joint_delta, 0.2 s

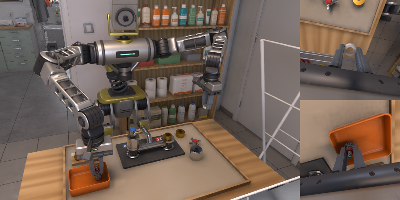R joints 99 28 -123 63 -69 69 -147, 567 -239 895, 0 0 -100, -9 -100 0, 16. L joints 121 56 -123 105 -75 80 131, 432 278 995, 0 0 -100, -100 4 0, 28. Torso joints 414. Base. Camera 1138 -274 1437, -84 33 -44, 35 94 2

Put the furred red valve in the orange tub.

R499500500499500499500520 L500500500500500500500473 B500500500
